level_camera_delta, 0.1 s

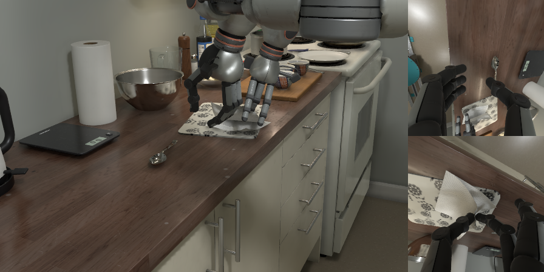R 115 393 1286, -33 94 8, 1 9 -100, 0, tips 0 -11 143, 23 78 145, 0 6 144, -23 89 140. L -2 312 999, -30 94 15, -83 -34 44, 37, tips 0 28 144, 23 -26 147, 0 -26 147, -23 -26 146. Base. Camera 465, -1 35 94, 100 2 0

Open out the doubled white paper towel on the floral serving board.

R506487507506509511500t500504499i500500500m500494498r500500500 L500500500500500500499t500500500i500500500m500500500r500500500 B500500500
